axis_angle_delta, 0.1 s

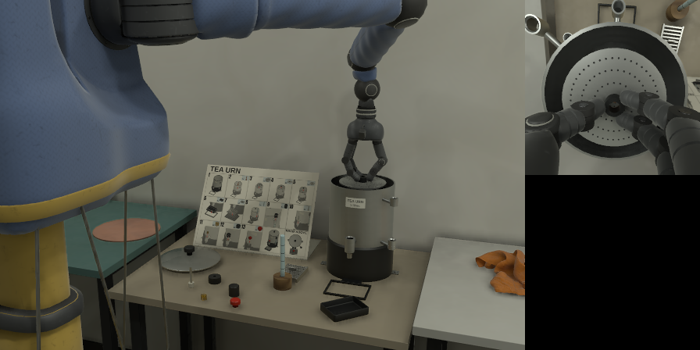R 919 -335 313, 0 0 -100, -14 99 0, 14, tips 0 -20 176, 15 18 177, -15 15 177. Base. Camera -774 -907 779, 85 46 -26, 48 -88 -1

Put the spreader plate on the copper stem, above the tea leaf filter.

position: 0.0 0.1 -0.6; rotation: -0.92 0.39 0.03 0.5; gripper: 0.0; thumb: 0.0 1.0 -0.4; index: 0.0 -1.0 -0.4; middle: 0.0 -0.8 -0.3
base: 0.0 0.0 0.0
